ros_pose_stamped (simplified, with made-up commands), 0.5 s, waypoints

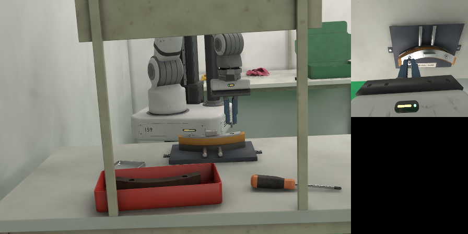R 393 309 953, -1 -1 -100, 29 -96 0, 9. Camera 1737 568 1255, -93 -30 -21, -29 95 -6
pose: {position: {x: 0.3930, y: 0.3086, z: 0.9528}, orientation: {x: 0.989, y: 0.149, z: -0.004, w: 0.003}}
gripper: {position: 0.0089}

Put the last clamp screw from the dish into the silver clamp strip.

pose: {position: {x: 0.3912, y: 0.3097, z: 0.9320}, orientation: {x: 0.989, y: 0.148, z: -0.004, w: 0.003}}
gripper: {position: 0.0001}
